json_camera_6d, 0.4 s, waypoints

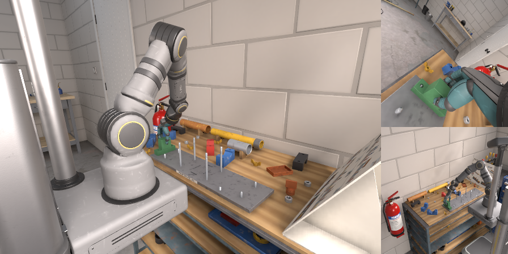R -123 66 954, 3 96 28, -66 -19 73, 24, tips 13 20 104, 18 57 105, 4 58 105. Base. Camera 411, -4 -96 -28
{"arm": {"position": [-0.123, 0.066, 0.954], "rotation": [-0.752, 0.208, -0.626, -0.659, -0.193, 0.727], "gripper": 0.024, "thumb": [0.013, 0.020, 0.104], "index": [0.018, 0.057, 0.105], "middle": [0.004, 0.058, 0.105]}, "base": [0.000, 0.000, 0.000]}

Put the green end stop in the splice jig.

{"arm": {"position": [-0.122, 0.068, 0.954], "rotation": [-0.752, 0.214, -0.624, -0.658, -0.187, 0.729], "gripper": 0.022, "thumb": [0.012, 0.020, 0.104], "index": [0.018, 0.057, 0.105], "middle": [0.004, 0.058, 0.105]}, "base": [0.000, 0.000, 0.000]}
